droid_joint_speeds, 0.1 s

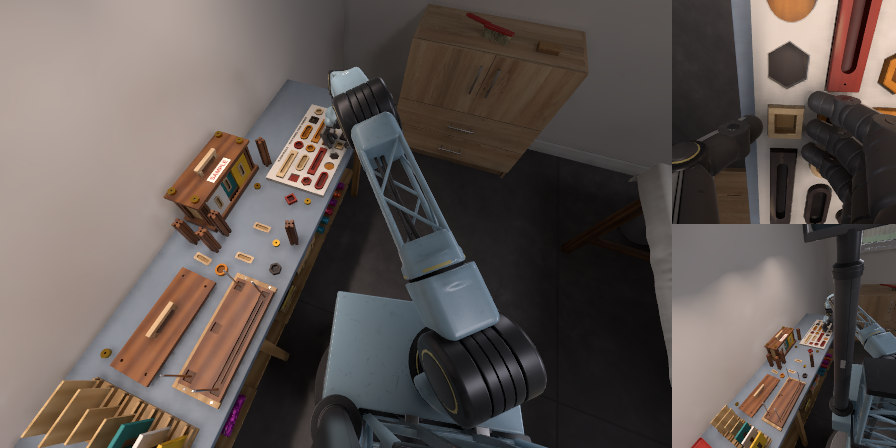R joints -28 76 -18 48 21 58 -64, 902 327 826, 0 0 -100, 23 97 0, 44, tips 0 -34 176, 30 31 177, 0 33 178, -30 31 178. Torso joints 590. Base. Camera 5 213 1723, 48 7 -87, 14 -99 0

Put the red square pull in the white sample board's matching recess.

[-0.05, -0.20, 0.03, 0.23, -0.05, -0.03, -0.11, 0.68, 0.000, 0.000, 0.000, 0.000, 0.000, 0.000, 0.000, 0.000, 0.000, 0.000, 0.000, 0.000, 0.000, 0.000, 0.000, 0.00]
